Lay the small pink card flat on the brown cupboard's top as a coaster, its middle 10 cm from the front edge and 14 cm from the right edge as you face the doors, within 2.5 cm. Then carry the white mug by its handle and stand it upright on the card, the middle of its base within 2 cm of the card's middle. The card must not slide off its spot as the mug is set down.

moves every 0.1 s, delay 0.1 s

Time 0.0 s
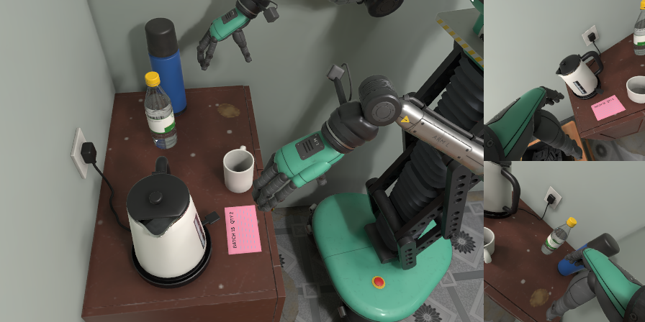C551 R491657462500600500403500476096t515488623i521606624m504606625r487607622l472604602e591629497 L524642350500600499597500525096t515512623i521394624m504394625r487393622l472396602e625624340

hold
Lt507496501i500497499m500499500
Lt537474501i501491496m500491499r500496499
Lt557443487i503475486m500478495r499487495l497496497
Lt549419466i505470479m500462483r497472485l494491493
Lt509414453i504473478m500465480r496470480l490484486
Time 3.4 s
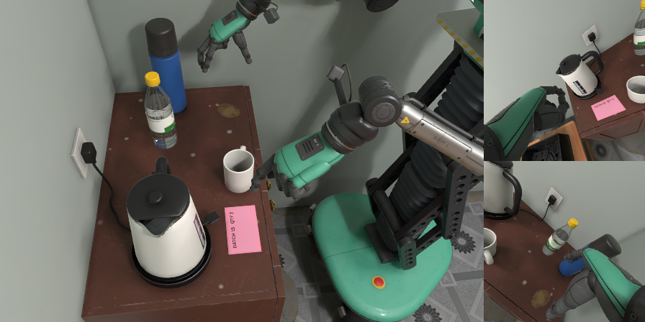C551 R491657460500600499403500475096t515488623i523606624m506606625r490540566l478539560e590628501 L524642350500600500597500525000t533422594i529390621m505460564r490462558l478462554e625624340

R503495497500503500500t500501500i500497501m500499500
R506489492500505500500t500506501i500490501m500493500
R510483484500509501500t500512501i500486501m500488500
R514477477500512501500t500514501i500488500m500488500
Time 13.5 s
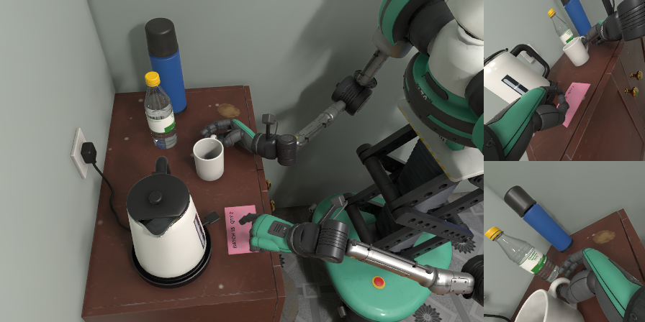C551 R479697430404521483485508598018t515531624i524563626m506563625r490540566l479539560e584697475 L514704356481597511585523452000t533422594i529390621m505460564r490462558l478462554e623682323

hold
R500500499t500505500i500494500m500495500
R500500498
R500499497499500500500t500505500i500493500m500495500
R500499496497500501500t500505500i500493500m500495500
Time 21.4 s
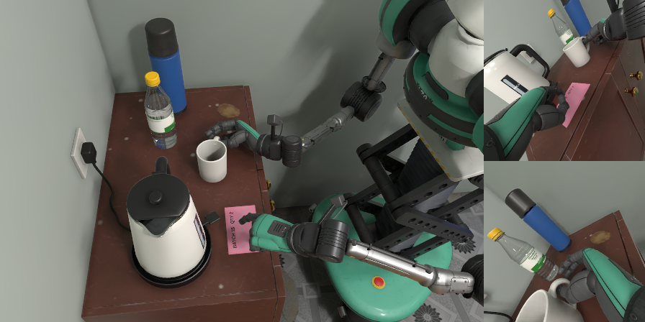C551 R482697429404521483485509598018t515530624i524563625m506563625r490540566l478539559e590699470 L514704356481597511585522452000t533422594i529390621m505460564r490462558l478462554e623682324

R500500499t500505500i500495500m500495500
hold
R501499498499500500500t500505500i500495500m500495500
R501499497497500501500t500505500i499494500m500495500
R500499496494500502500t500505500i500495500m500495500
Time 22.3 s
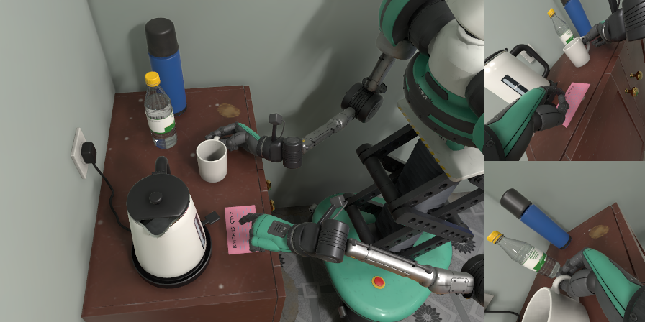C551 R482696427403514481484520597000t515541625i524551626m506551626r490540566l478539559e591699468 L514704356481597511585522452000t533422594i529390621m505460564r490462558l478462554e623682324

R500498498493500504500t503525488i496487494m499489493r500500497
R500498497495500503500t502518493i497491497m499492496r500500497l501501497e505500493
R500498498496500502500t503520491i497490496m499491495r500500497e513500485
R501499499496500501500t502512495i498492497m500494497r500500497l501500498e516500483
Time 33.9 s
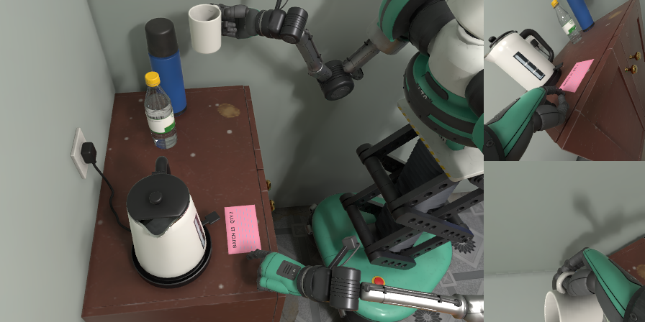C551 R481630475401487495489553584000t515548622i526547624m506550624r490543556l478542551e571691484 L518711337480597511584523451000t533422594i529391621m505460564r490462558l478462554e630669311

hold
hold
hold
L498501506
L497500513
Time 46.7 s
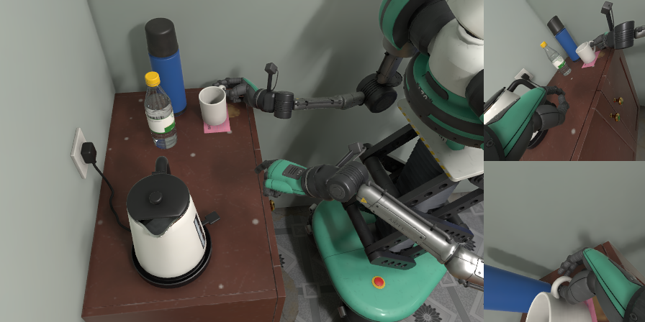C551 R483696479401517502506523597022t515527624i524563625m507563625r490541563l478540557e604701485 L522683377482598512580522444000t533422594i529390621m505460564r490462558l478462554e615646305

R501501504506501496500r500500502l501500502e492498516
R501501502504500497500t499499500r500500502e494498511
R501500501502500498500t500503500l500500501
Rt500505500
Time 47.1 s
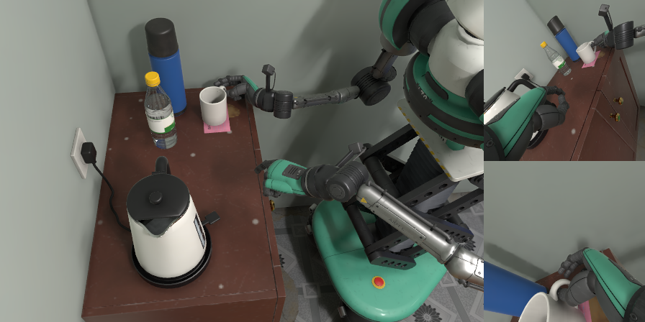C551 R484696480402521504508516598024t515524625i524563625m507563625r490541566l479539559e602701490 L522683377482598512580522444000t533422594i529390621m505460564r490462558l478462554e615646305

Rt500506500
hold
hold
R505498498499500500500e501500504
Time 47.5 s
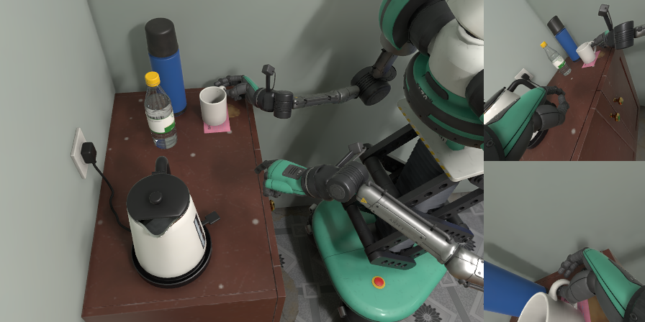C551 R484696480402521504508516598018t515530625i524563625m507563625r490541566l478539559e602701490 L522683377482598512580522444000t533422594i529390621m505460564r490462558l478462554e615646305

R511497496498501501500e503499506
R515496495e506500505
R516495493498501501500e507499506
R517495493e507500504
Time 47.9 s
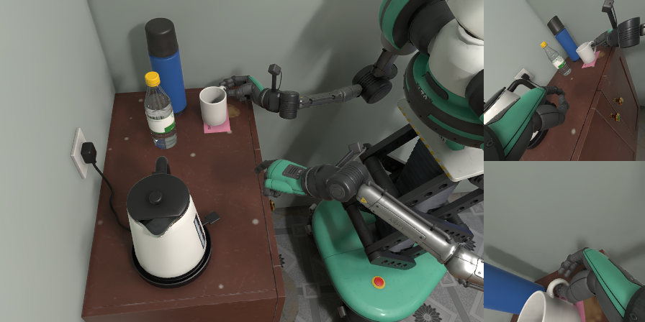C551 R490695478402521505509519598018t515530625i524563625m507563625r490541566l478539559e604701493 L522683377482598512580522444000t533422594i529390621m505460564r490462558l478462554e615647305

R518494493498502501500e508501499
R521493491497506501500e508503489
R523491489497510501500e505503481
R520492490498510501500
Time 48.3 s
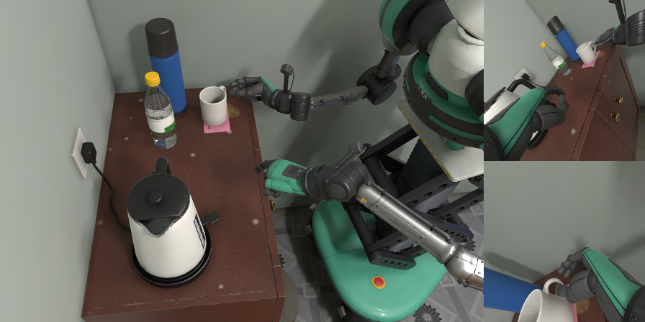C551 R499692475403520512517522596018t515530625i524564625m507563625r490541566l478539559e607701489 L522683378482598512580522444000t533422594i529390621m505460564r490462558l478462554e615647305

R514494493498507501500
R507497497499504501500
R502499499
hold
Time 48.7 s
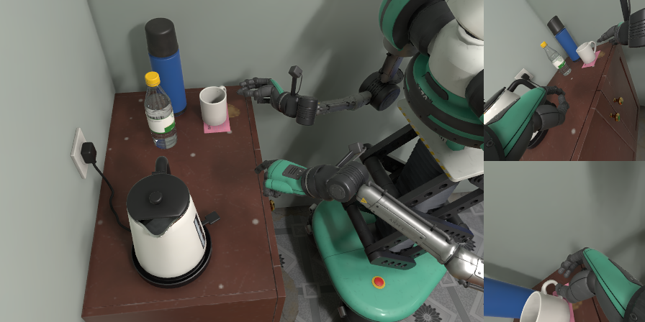C551 R503690473404519519523524594018t515530625i524564625m507563625r490541566l478539559e608702485 L522683377482598512580522444000t533422594i529390621m505460564r490462558l478462554e615647305

hold
hold
hold
hold
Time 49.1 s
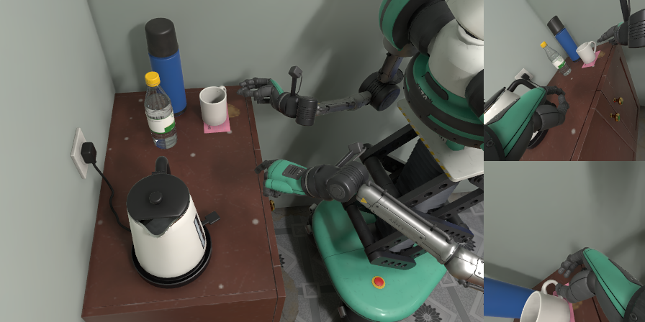C551 R502690473404519519523524594018t515530625i524564625m507563625r490541566l478539559e608702485 L522683377482598512580522444000t533422594i529390621m505460564r490462558l478462554e615647305

hold
hold
hold
hold
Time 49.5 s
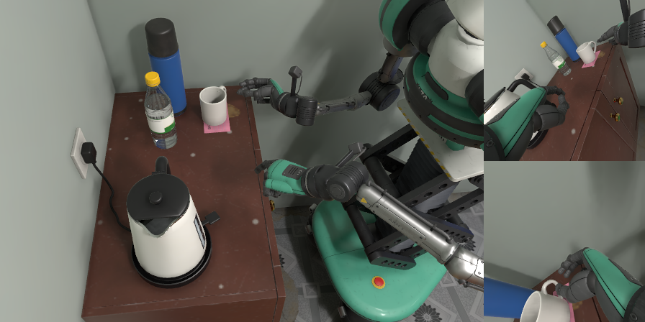C551 R502690473404519519523524594018t515530625i524564625m507563625r490541566l478539559e608702485 L522683377482598512580522444000t533422594i529390621m505460564r490462558l478462554e615647305

done
